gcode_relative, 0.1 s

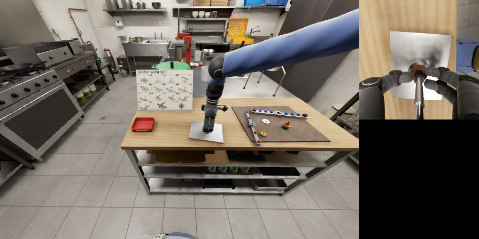R 684 -98 898, 0 0 -100, -100 8 0, 23, tips 0 -24 159, 15 22 160, -15 22 160. Base. Camera 141 6 1410, 75 9 -65, 12 -99 0

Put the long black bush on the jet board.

G91 G1 X0.0 Y0.0 Z0.0 A0.0 B0.0 C0.0 S15.7
M100 (index) 0.0 -1.6 0.2
M100 (middle) 0.0 -1.6 0.2
